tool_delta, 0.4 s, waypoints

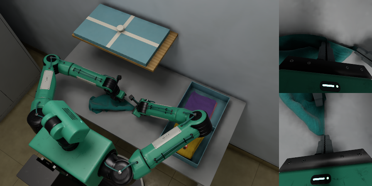R -131 1425 720, -31 84 45, 55 -23 80, 2. L -228 1428 784, 21 98 3, 84 -17 -52, 2. Base. Camera 1452, -7 86 50, 100 8 0

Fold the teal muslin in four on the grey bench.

R495501500500500500499 L500503505500500500498 B500500500
